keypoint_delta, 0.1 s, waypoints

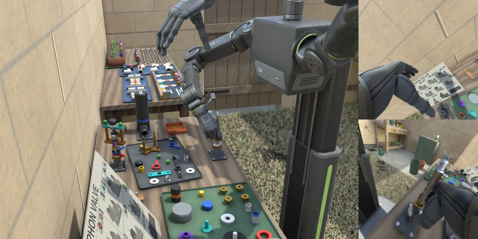R 137 595 1147, 35 93 12, 29 1 -96, 8, tips 14 24 91, 15 52 92, 5 38 53, -9 35 47, -18 35 43. L 7 139 684, 0 100 0, 96 0 28, 81, tips 13 10 103, 18 -89 104, 3 -90 105, -11 -90 102, -24 -88 86. Base. Camera 1522, -1 40 91, 100 3 0

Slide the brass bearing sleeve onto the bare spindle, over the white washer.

R501512500503501492498501507t501508497i501491496m500500500r500500500l500500500 L500500500501500499501500499 B500500500
